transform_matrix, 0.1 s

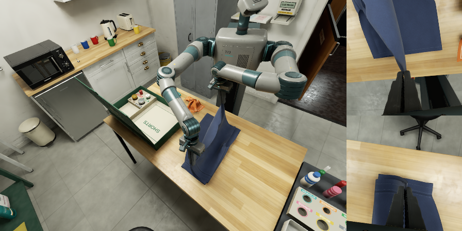R 788 -101 130, 19 7 -98, -32 -94 -13, 4. L 348 -24 211, -10 17 -98, -36 -92 -13, 2. Base. Camera 1175 34 978, -59 -32 -74, -36 92 -11
right matrix: 0.929 -0.320 0.186 0.788 -0.337 -0.939 0.067 -0.101 0.153 -0.125 -0.980 0.130; gripper: 0.004
left matrix: 0.929 -0.358 -0.098 0.348 -0.338 -0.925 0.174 -0.024 -0.153 -0.128 -0.980 0.211; gripper: 0.002
base: 0.000 0.000 0.000

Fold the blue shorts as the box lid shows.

right matrix: 0.930 -0.322 0.176 0.783 -0.342 -0.935 0.097 -0.115 0.133 -0.151 -0.980 0.114; gripper: 0.002
left matrix: 0.932 -0.355 -0.071 0.338 -0.337 -0.923 0.184 -0.049 -0.130 -0.148 -0.980 0.183; gripper: 0.000
